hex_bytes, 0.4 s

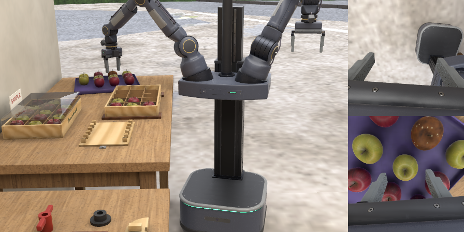R -358 497 2410, 0 100 0, 71 0 70, 68. L 583 327 1922, 0 100 0, -96 0 27, 110. Base. Camera 578, -1 31 95, 100 3 0

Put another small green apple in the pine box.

8037F59E77F780B80F60E8028057FF800800800000800800800
